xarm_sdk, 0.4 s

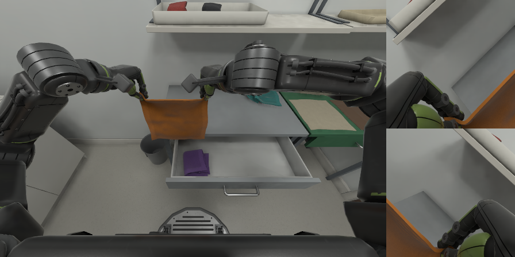R 456 -35 1026, 31 9 -95, 91 26 32, 0, tips 13 40 125, 24 49 125, 6 52 126, -10 43 56, -22 42 51. L 459 172 1023, 30 -9 -95, -91 26 -31, 0, tips 14 -39 125, 24 -48 125, 6 -51 126, -10 -43 56, -22 -42 51. Base. Head 0 50. Camera 99 6 1280, 64 0 -77, 0 -100 0
right.set_servo_cartesian([456.4, -35.3, 1025.8, 161.4, 0.1, 106.0])
right.set_gripper_position(0)
right.move_thumb(13.0, 39.6, 125.1)
right.move_index(24.0, 48.7, 125.2)
right.move_middle(6.2, 52.0, 126.4)
right.move_ring(-10.0, 43.2, 55.9)
right.move_little(-21.9, 41.7, 50.8)
left.set_servo_cartesian([458.6, 172.5, 1023.1, -161.7, -0.1, -106.2])
left.set_gripper_position(0)
left.move_thumb(13.7, -38.7, 125.3)
left.move_index(24.3, -48.0, 125.0)
left.move_middle(6.4, -51.1, 126.1)
left.move_ring(-10.1, -43.1, 55.9)
left.move_little(-21.8, -41.5, 51.1)
base.move(0.0, 0.0, 0.0)
head.move(0.0, 49.9)

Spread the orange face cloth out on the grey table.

right.set_servo_cartesian([456.7, -38.9, 1025.6, 161.4, -0.1, 106.0])
right.move_thumb(17.0, 57.9, 118.7)
right.move_index(22.0, 41.4, 122.4)
right.move_middle(5.6, 43.2, 121.9)
right.move_ring(-9.9, 42.7, 55.8)
right.move_little(-21.5, 41.6, 51.0)
left.set_servo_cartesian([459.0, 169.0, 1023.5, -161.8, 0.0, -106.2])
left.set_gripper_position(4)
left.move_thumb(16.2, -58.2, 118.1)
left.move_index(21.6, -40.1, 121.7)
left.move_middle(5.7, -42.5, 120.9)
left.move_ring(-10.2, -43.4, 55.7)
left.move_little(-21.4, -41.5, 51.1)
base.move(0.0, -0.1, 0.0)
